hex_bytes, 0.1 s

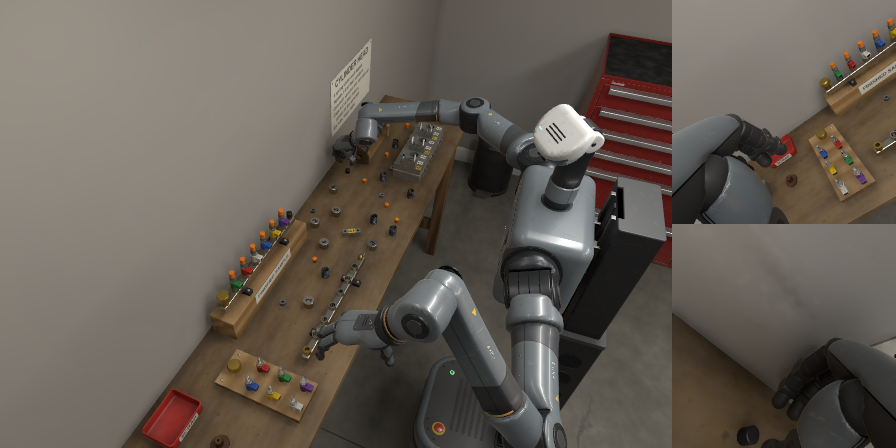R 35 1135 1469, 17 96 24, -80 -1 61, 28, tips 17 25 123, 26 69 124, 6 69 124, -13 40 67. L 38 812 489, 0 100 0, 93 0 -36, 96, tips 17 13 122, 29 -106 123, 6 -107 125, -18 -107 121. Base. Camera 1194, 0 71 71, 100 0 0

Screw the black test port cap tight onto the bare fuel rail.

8157FD83A8187C081AB72800800800800800800800800800800800800800800800800800800000800800800800800800800800800800800800800800800
